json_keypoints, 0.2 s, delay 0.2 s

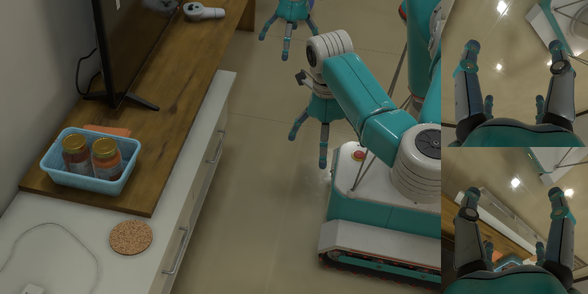R 417 11 649, -1 0 -100, 0 100 0, 126, tips 0 -73 123, 72 0 123, 0 72 123, -72 0 123. L 282 359 652, -12 0 -99, 0 -100 0, 126, tips 0 73 123, 73 0 123, 0 -73 123, -73 0 123. Camera 289 1237 1440, 18 -70 -69, -97 -25 1
{"right": {"points": [418.2, 11.1, 769.4, 417.4, -61.9, 649.4, 417.3, 84.2, 649.4], "thumb": [0.0, -72.5, 123.2], "index": [72.4, 0.0, 123.3], "middle": [0.0, 72.4, 123.3], "ring": [-72.4, 0.0, 123.3]}, "left": {"points": [296.0, 360.0, 771.0, 281.6, 286.4, 652.2, 281.6, 432.5, 651.5], "thumb": [0.0, 72.7, 123.1], "index": [72.8, 0.0, 123.1], "middle": [0.0, -72.8, 123.1], "ring": [-72.8, 0.0, 123.1]}}

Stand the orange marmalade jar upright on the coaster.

{"right": {"points": [419.4, 11.7, 728.3, 417.5, -61.9, 608.7, 417.5, 84.2, 608.0]}, "left": {"points": [301.8, 360.9, 716.5, 280.7, 287.1, 598.9, 280.7, 433.2, 597.9]}}
